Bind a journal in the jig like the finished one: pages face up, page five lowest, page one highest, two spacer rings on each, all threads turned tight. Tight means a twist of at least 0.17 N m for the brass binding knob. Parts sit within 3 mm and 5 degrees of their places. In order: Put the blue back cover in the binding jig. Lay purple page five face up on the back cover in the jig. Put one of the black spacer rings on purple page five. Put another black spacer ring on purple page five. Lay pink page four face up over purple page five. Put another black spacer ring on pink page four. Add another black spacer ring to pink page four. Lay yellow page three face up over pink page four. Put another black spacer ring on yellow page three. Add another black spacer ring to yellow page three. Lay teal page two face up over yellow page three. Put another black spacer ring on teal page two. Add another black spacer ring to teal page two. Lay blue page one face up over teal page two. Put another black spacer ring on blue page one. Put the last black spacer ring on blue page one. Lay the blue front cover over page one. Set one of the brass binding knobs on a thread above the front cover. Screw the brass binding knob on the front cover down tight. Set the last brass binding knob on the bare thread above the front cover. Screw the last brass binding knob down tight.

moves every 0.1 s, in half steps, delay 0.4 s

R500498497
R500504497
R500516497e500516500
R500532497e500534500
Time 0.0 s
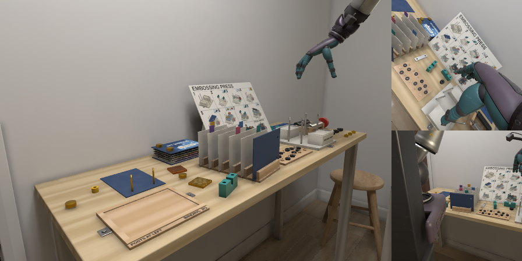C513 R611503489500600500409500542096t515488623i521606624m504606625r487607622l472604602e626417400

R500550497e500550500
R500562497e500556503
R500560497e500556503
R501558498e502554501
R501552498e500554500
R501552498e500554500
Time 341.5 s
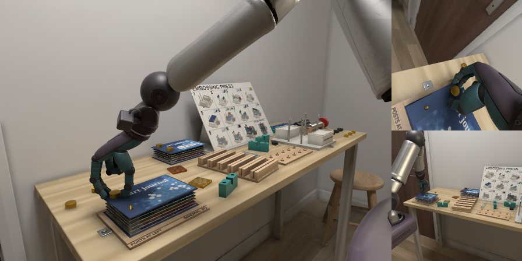C513 R454560373502600501401502513032t515523624i524570625m506570625r490540566l478539559e554459370

R503502503496366501500
R503504499496366499500
R503504497496396499500
R503502497498438499500
Re473518492
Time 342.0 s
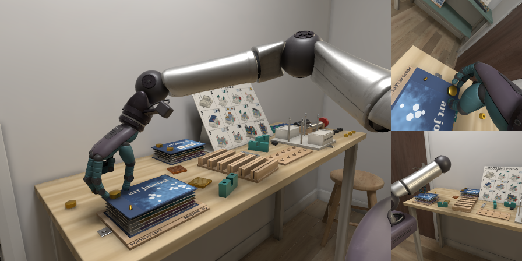C513 R453559375500600501433501426032t515523624i524570625m506570625r490540566l478539560e555499400

hold
hold
hold
Rt500508500i500495500m500495500
R503500499t500510500
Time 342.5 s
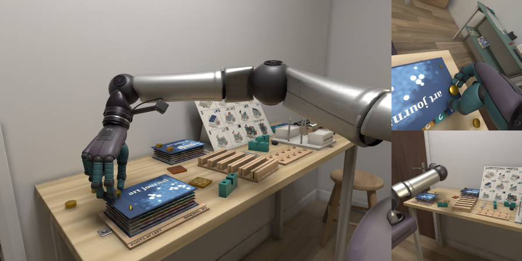C513 R454560375500600500482500402032t515523624i524570625m506570625r490540566l478539560e543506397

R503500499500504500500t500504500i500495500m500494500
R503500499500508500500t500504500i499500500m500494500
R502498501500520500500t500501499i499499499m500499499
R502498501500536500500t501506498i499497499m500498498r500500499l501500499
R502498501500568500500t501507498i500495499m500497498r500500497l501500497
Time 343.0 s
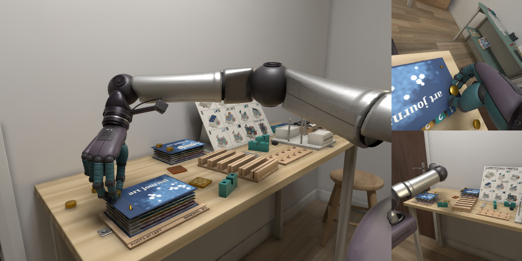C513 R454560374500600500482500402021t515530624i524567626m506566626r490540566l478539560e543507397

R504498499500600500500e589444517
R504496499500624500500r500500497l500500497
R505498497499632502500t501507498m500497499r500500497
R503498497499632502500t501509498i499495499m500496499r500500497l500500498
R504500495499628502500r500500497l501501498
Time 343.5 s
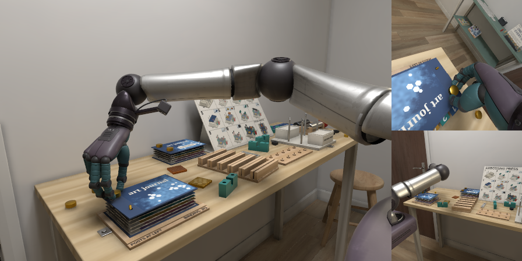C513 R453560375501600500457501410019t515531624i524566625m506564625r490540564l479540558e548504399

R504500495501616503500t502510498r500500497l501501498
R503500497501600503500t503511497i499495499m500496499l500501498
R503498499501590503500
R502498501501586503500t504511497i499496499r499501499l500501498e431416332
R502498501501586503500
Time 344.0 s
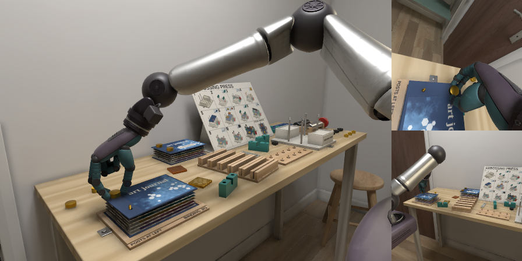C513 R454560374502600500402502481018t513531624i524564625m506564625r491540559l479540554e561478391

R502496501502586501500e439468366
R502496501502592501500m500495498r500501499l500500499
R500496500503608499500
R500496500502622501500
R498496499502632501500r500502499
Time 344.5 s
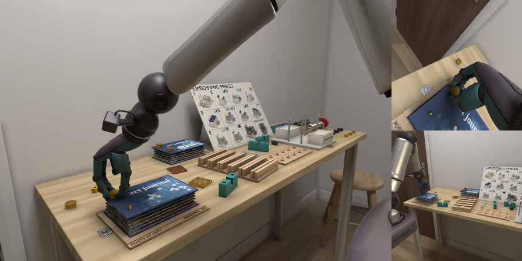C513 R454561374500600499411501545017t514532624i524564625m506564625r490541557l479542551e549453356

R500496500502636501500
R500496500503638499500
R500496500501638498500
R499496497501638498500
R499496497501622498500
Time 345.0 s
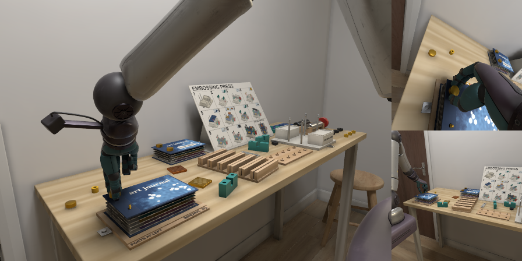C513 R454560374499600499482501598018t515531624i524564625m506564625r490543556l478541550e532455334

R501498496501580498500
hold
R503496499498512499500
hold
hold
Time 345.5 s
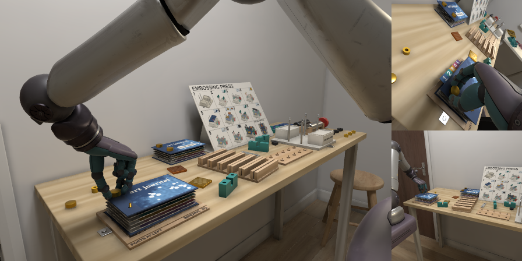C513 R453560374499600501562500578018t515531624i524564625m506564625r490543556l478541550e517468332

R503498499500496500500t503509497i499496499m500496499
R503496499500488500500t501504499i500498500m500498500
R503496499500470500500t500499500i500501500m500501500
R502496501500448500500t500497500i500503500m500503500
R504494501500418500500t500495500i500504500m500505500e551446497
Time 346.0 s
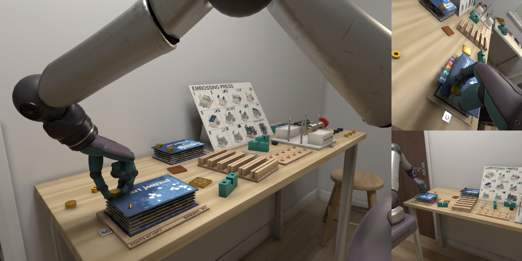C513 R453560374500600500569500572017t515532624i524564625m506564625r490543556l478541550e514471333

R504496499500390500500t500494500i500505500m500505500r500498504l501498502
R506496500500372500500i500502500m500502500r500499504l500498505
R504498499500366500500r500498507l500499504
R505498497500364500500l500499506
R505500497500364500500r500499505
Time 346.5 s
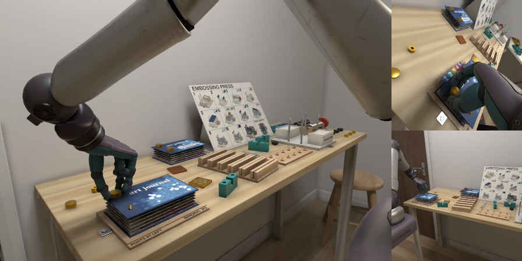C513 R453560374500600500541500591026t515527624i524568625m506569626r490543556l478541551e519466332

R505498497499374502500r500500502
R506498500499386502500r500500502
R504498501499398502500l501500501e563500607
R503498503499406502500
R503498505499412502500
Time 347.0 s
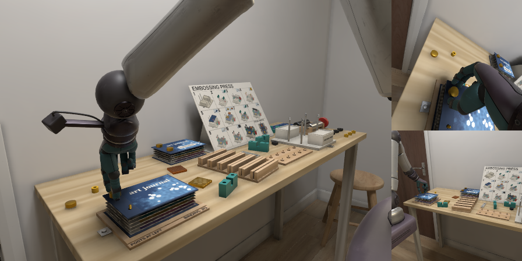C513 R454560374501600500448501585031t515524624i524569625m506570626r490540565l478539558e536453335

R501496504499412502500
R501494504497406501500
R501492504497396503500i500501500
R500490506495386503500
R501490509495376503500e522702645
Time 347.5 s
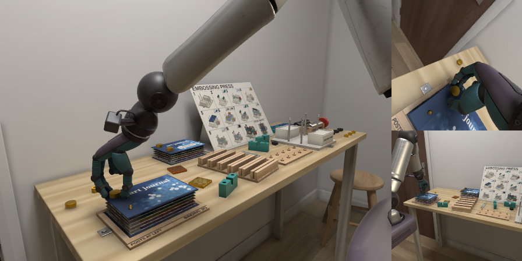C513 R454560374502600501404501529031t515524624i524569625m506570626r490540566l479539560e549453357

R501494509495368503500e476690597
R502500507496364501500e432662550
R502502501496390501500
R503502499497432501500
hold
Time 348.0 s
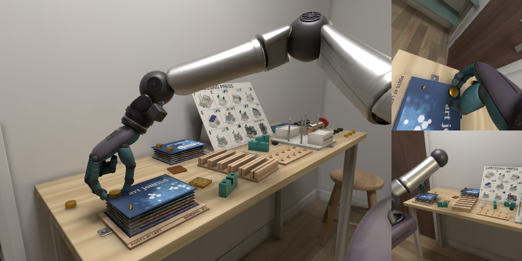C513 R453559374501600501412502452031t515524624i524570625m506570625r490540566l479539560e561482394

R504500499
hold
hold
hold
Rt500501500i500499500m500498500
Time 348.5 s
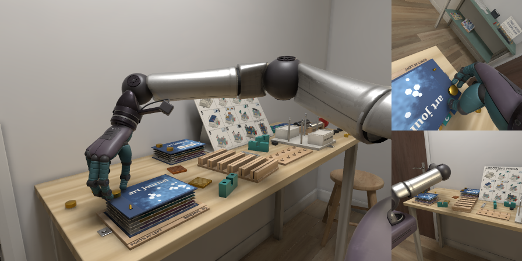C513 R453560375499600500454500411031t515524624i524570625m506570625r490540566l479539560e552504400

R503500499500502500500t500505500i500495500m500495500
R503500499500504500500m500495500
R503500499500506500500t500504500i500495500m500494500
R503500499500510500500t500504500i500494500m500498500
R503500499500520500500t500504500i500499500m500500499
R504500501500534500500t500500499i499498499m500498499
R504498501500564500500t500504499i499497499m500495499r500500499l500501499
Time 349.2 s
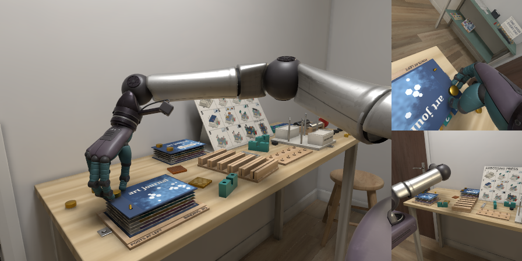C513 R454560375500600500453500412024t515527624i524567626m506566626r490540566l479539560e552504400

R503498499500592500500t501508497i499494498m500493498r500500497l500500498e559418487
R503498499500614500500t501511497i499493498l501500497
R503498497500622500500r500500497l501500497
R504498495499618502500t502510498r500500497
R504500495501610503500i499495499r500500497l500500498
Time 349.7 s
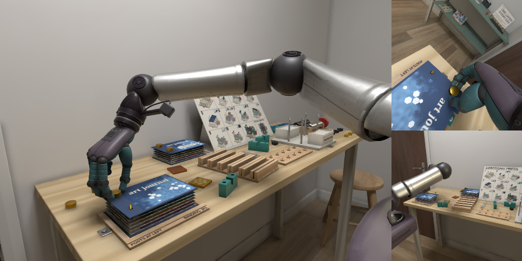C513 R454560375500600500437500422020t515529624i524564625m506564625r490540566l479539559e556500400

R503500497501602503500r500500497l500500498
R504498499501594503500
R504498501499590502500t505510497i499497499r500501497l500501498e424422319
R504498501499588502500
R502496501502592501500
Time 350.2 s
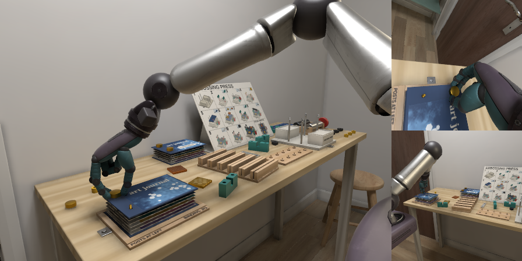C513 R454561374501600500400501494018t514530624i524562625m506563625r490540561l479539555e559468383

R502498501500498500500r499501499l500501499e503502505
hold
R503498503
Rt500510497r500501499l500501499
hold
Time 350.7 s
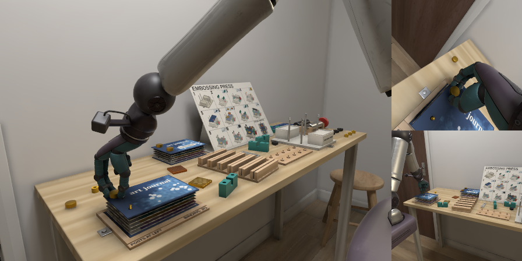C513 R454561374500600499417501556018t515530624i524563625m507563625r491541558l479540552e544451347

hold
hold
Rt498510498r500501499
R503498497502510501500
R502498494502522501500
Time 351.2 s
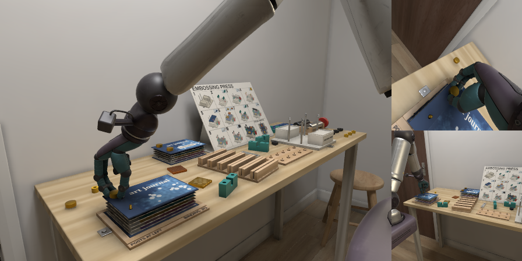C513 R454561374500600499410501544017t518530624i524563625m506562625r490542556l478542551e547452353

R502498494502540501500
R501498496502556501500
R503498497502572501500
R503498499502582501500
R503498499502588501500
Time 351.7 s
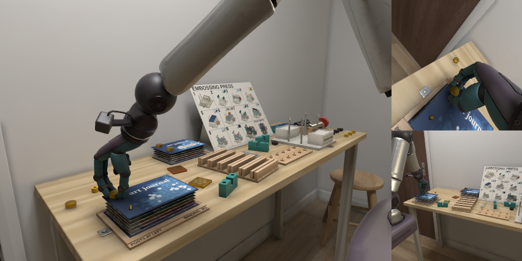C513 R454561374500600499413500549018t516530624i524563625m506563625r490543556l478542551e546452350

R502496501500586500500
R503496499500572500500e458522481
R503496499501554498500
R503498499501538498500
R503498499500532500500t503510497m499493498
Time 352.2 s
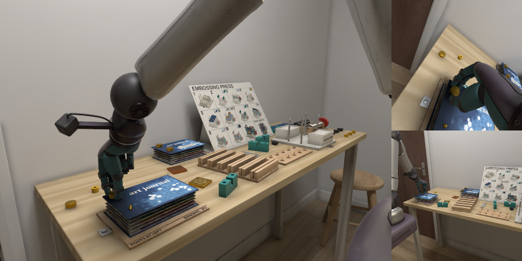C513 R454561373500600500446500584018t514531624i524563625m507564625r490543556l478542551e537452335

R502498501500530500500
R502496501500534500500
R502496501500550500500
R500496500500568500500
R500496500500582500500
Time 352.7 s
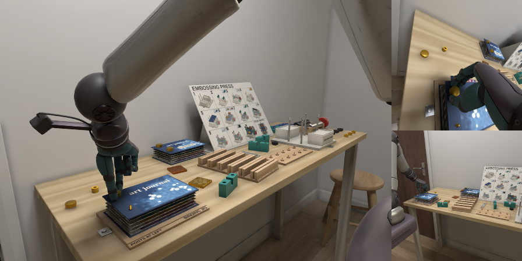C513 R453560373500600500483500599018t514531624i524563625m506564626r490543556l478542551e531455332

R500498500500586500500
R500498500500588500500
R500496500500584500500
R501496498500560500500
R503496499500532500500
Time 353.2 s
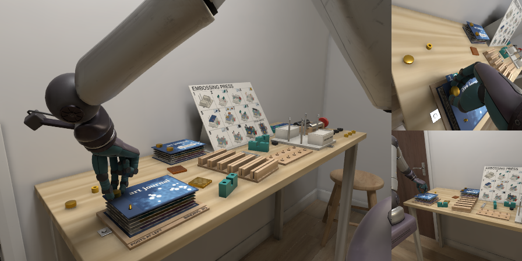C513 R453560373500600500523500597017t515531624i524563625m506563626r490543556l478542551e523461330

hold
hold
hold
Rt502507498i499496499m500494498
Rt501502500i500499500m500498500
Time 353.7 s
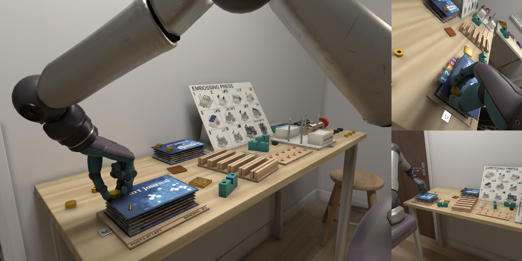C513 R453560373500600500567500574017t515531624i524563625m506564626r490543556l478542551e514471331

Rt500499500i500501500m500501500
Rt500497500i500503500m500503500
Rt500495500i500505500m500505500
Rt500493500i500508500m500508499r500498504l500498504
Ri500505500m500506499l500499503
Rm501502499r500498507l501498505
Rr500500504l500500503
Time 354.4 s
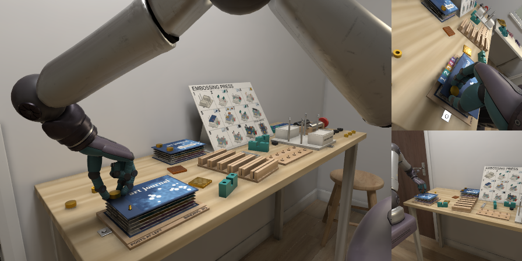C513 R453560373500600500568500573023t515529624i524566625m506567626r490543556l478542551e514471331

Rr500500502l500500503
Rt500499500r500500502l500500502
Rr500499503
Rr500500502l501500501
Rr500500502l501500501
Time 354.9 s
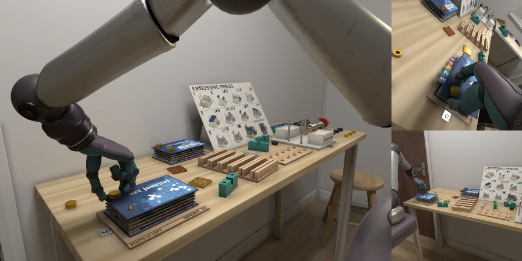C513 R453560373500600500568500573035t515523624i524572625m507572625r490541563l478540556e514471331

hold
Rl500499501
hold
R502498501500492500500t501502500i499498500m500499500
R503496499500478500500t501506499i499496499m500497499r500500498l500500499
R503496499500450500500t500501500i500499500m500499500r499500500l501500500e530466497
R505494497500416500500t500504500i500497500m500497500r500500499l500500499
R504496499500390500500t500499500i500500501m499500500r500500501l500500501
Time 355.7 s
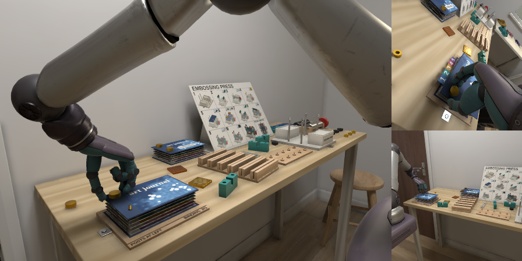C513 R453560373500600500568500573035t514522624i524572625m507572625r490540566l479539559e514471331

R506496500500376500500t500499501i500501500
R506498500500372500500m500501500
R506498500500370500500
R504498499499370502500e579456543
R504498499499368502500
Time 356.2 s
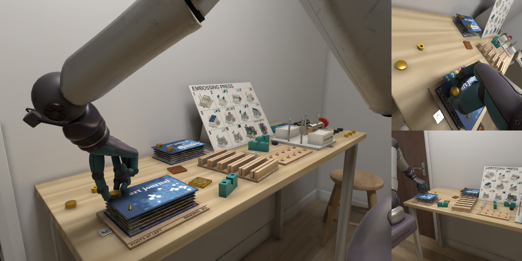C513 R453560373500600500524500597029t515526624i524569626m506570625r490540566l478539559e521463330

R504500501499378502500
R504500501499392502500
R503500503499406502500
R503500505499412502500
R500498506499414502500e577570683
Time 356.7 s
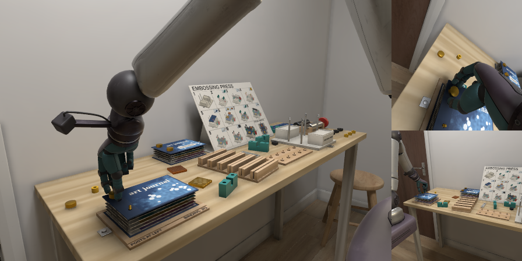C513 R454560373501600500435501576031t515524625i524570625m506570625r490540566l478539560e538452336

R500498506497412503500
R501496509497428503500
R503496511497454503500t497499499
R502496507499480504500
Rt499499500
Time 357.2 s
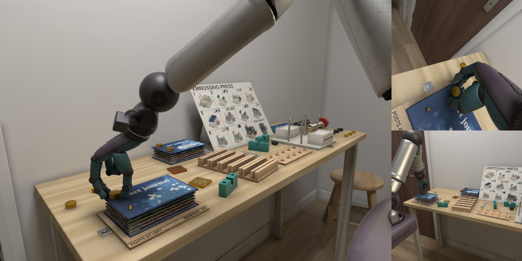C513 R454561373502600501402502517031t517524625i524570625m506570625r490540566l478539560e551456363

hold
hold
R503500499t501505500i500495500m500496500
R503498497500502500500
Rt500505500i500495500m500496500
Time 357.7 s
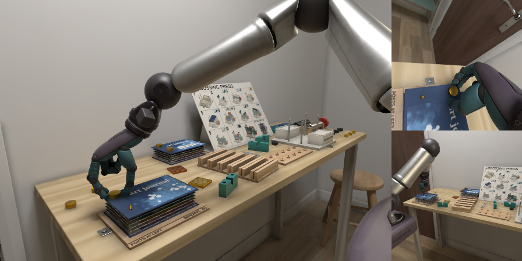C513 R454560374500600501400500491032t514523624i524570625m506570625r490540566l478539560e560469383

R503498499t500504500i500495500m500496500
Rt500504500i500495500m500496500
R502500501500502500500t500499500i500500499m500495500
R503500499500508500500t500501499i500498499m500499500
R503500499500516500500t502517495i498490497m500494497r500500498l500500499
R503498499500528500500t503529489i498485495m499489494r500500497l501500497
